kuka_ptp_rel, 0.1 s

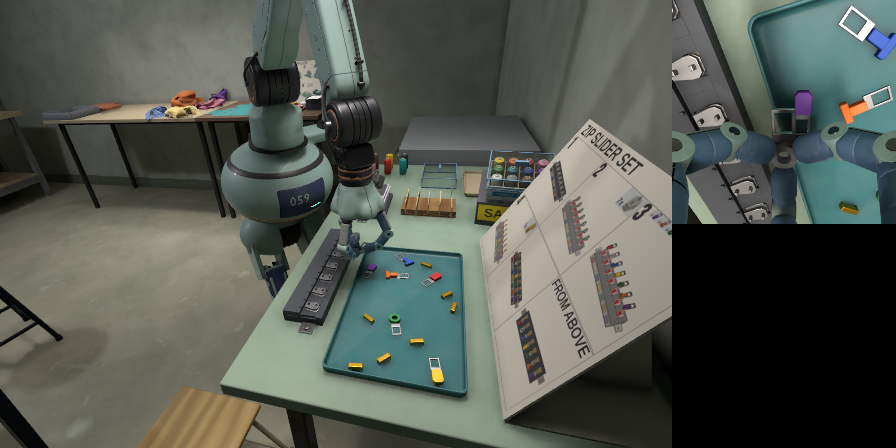R joints 8 31 118 2 24 -5, 410 -65 52, 0 0 -100, 100 -10 0, 14, tips 0 -15 132, 14 8 132, -13 7 132. Torso joints 288. Base. Camera 878 -403 433, -75 46 -48, 56 82 -8

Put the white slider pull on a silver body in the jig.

PTP_REL {A1 0.40, A2 -1.24, A3 3.21, A4 0.36, A5 -2.09, A6 10.36}
GRIP(0.2)
